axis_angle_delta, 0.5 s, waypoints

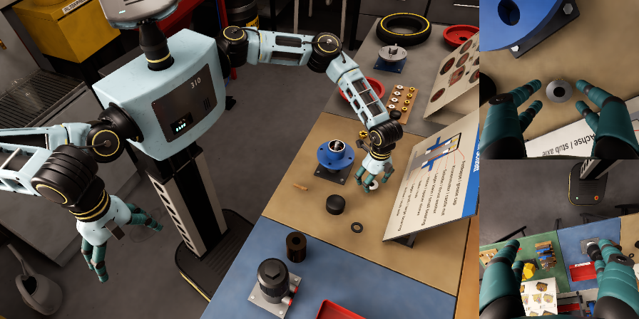R 318 -353 394, 0 0 -100, 0 100 0, 112, tips 19 -66 131, 19 66 131, -19 66 131, -19 -66 131. L 534 332 34, 0 0 -100, 33 94 0, 50, tips 19 32 132, 19 -34 131, -19 -35 132, -19 35 132. Base. Camera 736 -374 951, -51 42 -75, 74 66 -13

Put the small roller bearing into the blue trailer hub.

right position: 0.0 0.0 0.0
left position: 0.1 0.0 -1.5; rotation: -0.60 -0.79 -0.12 0.1; gripper: 2.4; thumb: 0.0 -1.0 0.0; index: 0.0 1.5 0.0; middle: 0.0 1.5 0.0; ring: 0.0 -1.5 0.0
base: 0.0 0.0 0.0
